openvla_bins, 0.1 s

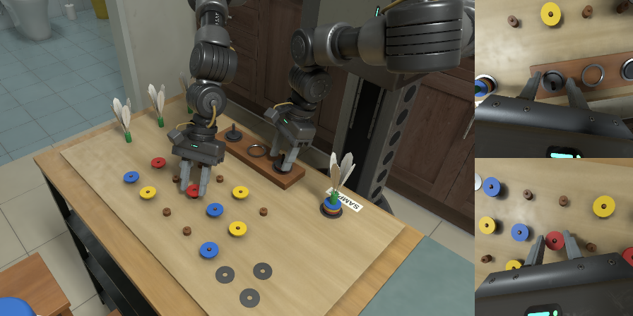R -102 69 863, -16 94 28, -92 -25 30, 37. L 106 2 906, -24 80 55, -39 -59 71, 50. Base. Camera 648, 0 -77 -64

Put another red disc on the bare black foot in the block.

136 114 137 128 128 128 75 120 136 116 126 134 135 116 128 128 128
